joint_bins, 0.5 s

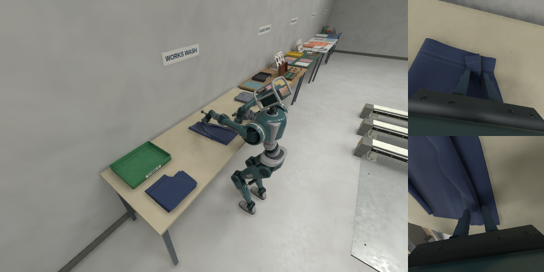R joints 99 42 -119 116 -80 43 -120, 378 -75 32, -5 44 -90, 7 -89 -44, 27. L joints 88 -5 -125 33 -99 48 -119, 732 76 31, 61 15 -78, 14 -99 -8, 28. Torso joints 335. Base. Camera -383 1203 1110, 54 -56 -62, -73 -68 -2

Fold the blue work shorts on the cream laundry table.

148 109 117 128 121 150 153 80 130 130 130 136 127 119 131 81 126 128 128 128
